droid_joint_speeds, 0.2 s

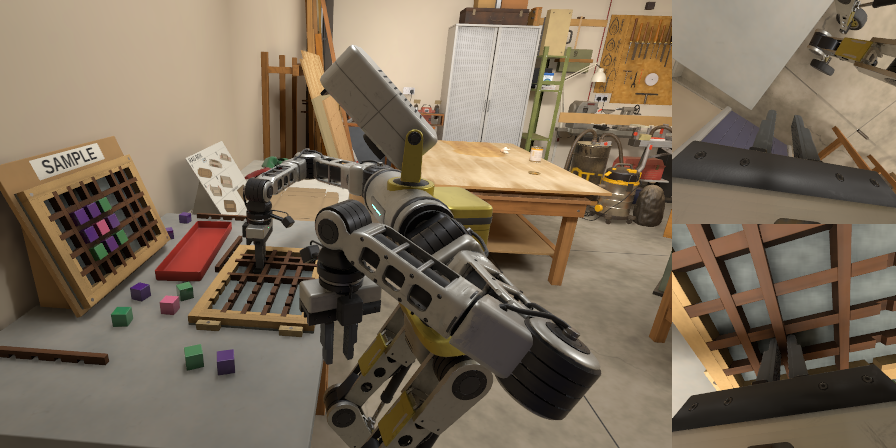R joints 90 59 -93 121 88 -87 -105, 375 -221 25, 1 0 -100, 23 97 0, 11. L joints 145 94 -120 139 -72 109 -29, 249 330 131, 0 -1 -100, -98 -22 0, 23. Torso joints 356. Base. Camera 349 851 536, -16 -92 -35, -99 16 3

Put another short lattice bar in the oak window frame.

[-0.04, 0.00, -0.02, 0.01, -0.05, 0.04, 0.02, 1.00, 0.00, 0.01, 0.00, 0.00, 0.00, 0.00, 0.00, 0.79, 0.000, 0.000, 0.000, 0.00]
